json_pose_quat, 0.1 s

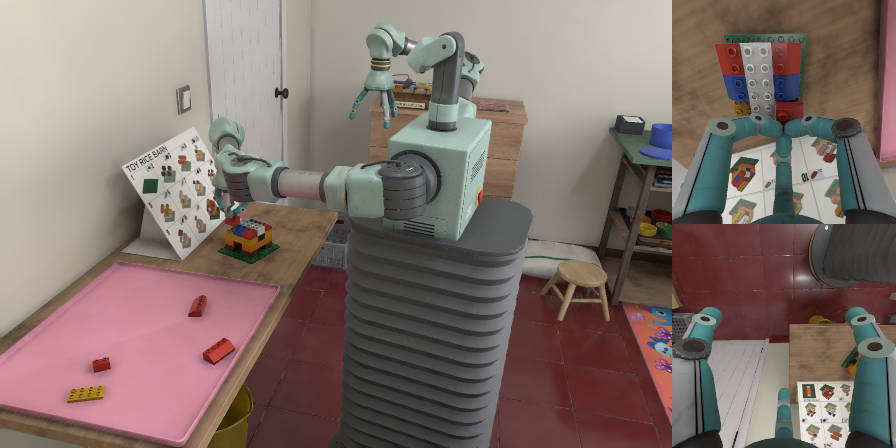R 327 -428 331, 0 0 -100, 35 94 0, 142, tips 0 -82 147, 71 41 147, -71 41 147. L 597 6 112, 0 0 -100, -34 94 0, 4, tips 0 10 133, 9 -6 132, -8 -5 132. Base. Camera -251 1230 777, 36 -83 -42, -91 -41 3
{"right": {"position": [0.327, -0.428, 0.331], "rotation": [0.000, 0.178, 0.984, -0.002], "gripper": 0.142, "thumb": [0.000, -0.082, 0.147], "index": [0.071, 0.041, 0.147], "middle": [-0.071, 0.041, 0.147]}, "left": {"position": [0.597, 0.006, 0.112], "rotation": [0.001, 0.175, -0.985, -0.001], "gripper": 0.004, "thumb": [0.000, 0.010, 0.133], "index": [0.009, -0.006, 0.132], "middle": [-0.008, -0.005, 0.132]}, "base": [0.000, 0.000, 0.000]}

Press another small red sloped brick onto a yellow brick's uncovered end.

{"left": {"position": [0.601, 0.004, 0.102], "rotation": [0.002, 0.170, -0.986, -0.001], "gripper": 0.000, "thumb": [0.000, 0.006, 0.130], "index": [0.003, -0.002, 0.128], "middle": [-0.003, -0.002, 0.128]}}
